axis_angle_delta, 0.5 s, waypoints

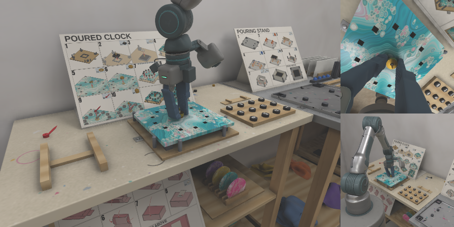R 586 22 40, -1 -12 -99, -3 -99 12, 25. Base. Camera 253 497 280, 57 -72 -39, -79 -62 -2

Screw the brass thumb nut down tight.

position: -0.9 0.4 0.0; rotation: 0.00 0.00 -1.00 47.3; gripper: 0.0
base: 0.0 0.0 0.0
